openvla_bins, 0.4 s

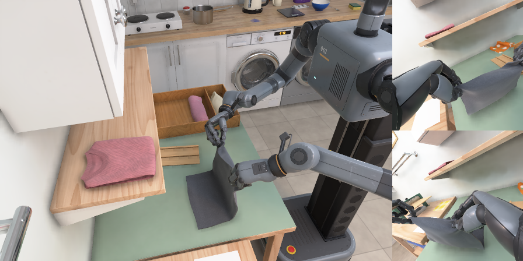R 87 44 1035, 16 90 -41, -98 7 -21, 0, tips 16 36 124, 24 51 125, 6 49 126, -14 43 56. L 137 157 865, -21 55 81, 97 4 23, 0, tips 16 -41 122, 25 -58 124, 6 -55 124, -14 -43 56. Base. Camera 1699, -5 -77 -64

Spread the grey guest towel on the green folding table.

148 139 142 131 127 130 0 128 128 128 128 128 128 128 128 128 128 128 128 151 141 144 126 125 132 0 128 128 128 128 128 128 128 128 128 128 128 128 128 128 128
